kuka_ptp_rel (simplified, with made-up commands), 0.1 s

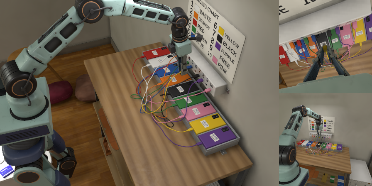R joints -15 51 -19 62 17 59 -7, 708 64 198, 16 1 -99, 6 -100 0, 15. Torso joints 436. Base. Camera 240 -873 1087, 19 68 -71, 96 -28 -1

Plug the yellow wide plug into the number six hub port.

PTP_REL {A1 0.48, A2 1.71, A3 0.20, A4 -2.97, A5 -0.02, A6 1.12, A7 0.03}
GRIP(0.0)
